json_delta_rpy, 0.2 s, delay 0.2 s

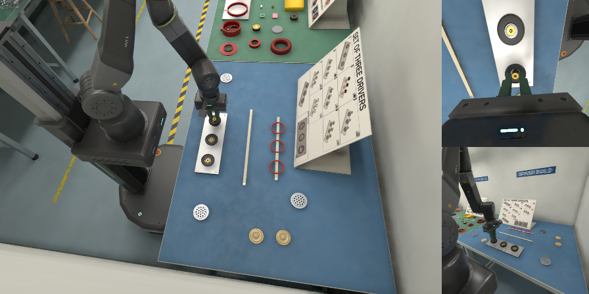R 378 95 45, 0 0 -100, -100 0 0, 15. Base. Camera 551 -449 840, -14 46 -88, 99 13 -9

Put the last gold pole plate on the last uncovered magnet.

{"arm": {"position": {"x": 0.5, "y": 0.4, "z": -3.8}, "grip": 0.09}}
